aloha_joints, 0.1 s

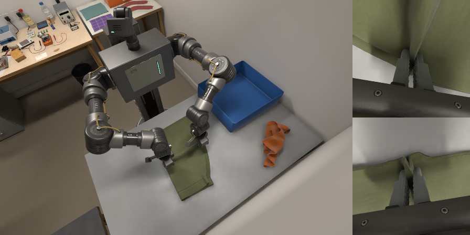R joints 102 16 -117 94 -65 10 79, 541 -141 23, 0 0 -100, -100 2 0, 8. L joints 103 4 -121 88 -60 14 -97, 543 72 23, 0 0 -100, -100 2 0, 8. Torso joints 634. Camera 877 -187 996, -49 21 -85, 52 85 -9
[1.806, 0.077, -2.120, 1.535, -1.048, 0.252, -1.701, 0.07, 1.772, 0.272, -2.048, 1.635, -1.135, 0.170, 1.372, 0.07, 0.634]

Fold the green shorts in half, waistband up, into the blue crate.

[1.832, 0.081, -2.107, 1.543, -1.064, 0.273, -1.698, 0.06, 1.797, 0.277, -2.036, 1.645, -1.153, 0.191, 1.374, 0.07, 0.634]
